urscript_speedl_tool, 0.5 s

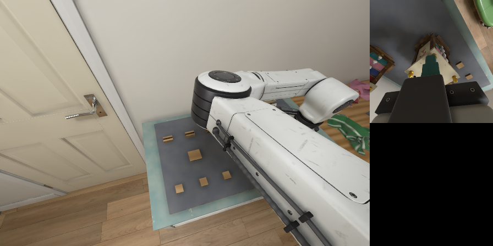R 378 481 278, 0 100 0, -25 0 -97, 0. Base. Camera 680, 0 80 60, 100 0 0

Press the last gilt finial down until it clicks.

speedl(in_tool([0.004, 0.006, -0.070, 0.00, 0.00, 0.00]), a=5)
rq_move(146)
set_base([0.000, 0.000, 0.000])
